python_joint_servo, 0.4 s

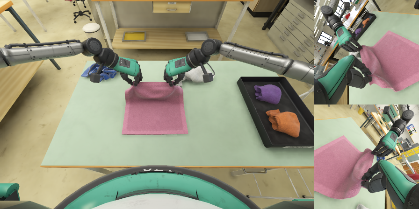R joints 73 44 -86 91 101 -48 -57, 496 -67 925, 17 4 -99, 0 100 4, 0, tips 16 35 125, 22 49 125, 5 50 126, -13 46 122, -28 49 109. L joints 87 48 -104 92 117 -40 -66, 497 102 926, 17 -4 -98, -1 100 -5, 0, tips 16 -35 125, 22 -50 126, 8 -48 125, -13 -47 121, -28 -49 109. Torso joints 328. Base. Head 0 54. Camera 93 0 1371, 54 0 -84, 0 -100 0
right.servo_j([1.276, 0.762, -1.498, 1.597, 1.768, -0.831, -0.989])
right.gripper.move(0.000)
right.move_thumb(0.016, 0.035, 0.125)
right.move_index(0.022, 0.049, 0.125)
right.move_middle(0.005, 0.050, 0.126)
right.move_ring(-0.013, 0.046, 0.122)
right.move_little(-0.028, 0.049, 0.109)
left.servo_j([1.517, 0.832, -1.818, 1.613, 2.040, -0.698, -1.147])
left.gripper.move(0.000)
left.move_thumb(0.016, -0.035, 0.125)
left.move_index(0.022, -0.050, 0.126)
left.move_middle(0.008, -0.048, 0.125)
left.move_ring(-0.013, -0.047, 0.121)
left.move_little(-0.028, -0.049, 0.109)
torso.move(0.328)
base.move(0.000, 0.000, 0.000)
head.move(0.000, 0.949)

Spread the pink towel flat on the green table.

right.servo_j([1.271, 0.890, -1.565, 1.830, 1.525, -0.627, -0.872])
right.move_thumb(0.021, 0.076, 0.102)
right.move_index(0.018, 0.026, 0.113)
right.move_middle(0.005, 0.037, 0.118)
right.move_ring(-0.013, 0.047, 0.122)
right.move_little(-0.028, 0.050, 0.109)
left.servo_j([1.570, 0.937, -1.925, 1.840, 1.773, -0.467, -1.009])
left.move_thumb(0.020, -0.076, 0.102)
left.move_index(0.018, -0.026, 0.112)
left.move_middle(0.006, -0.038, 0.119)
left.move_ring(-0.013, -0.048, 0.122)
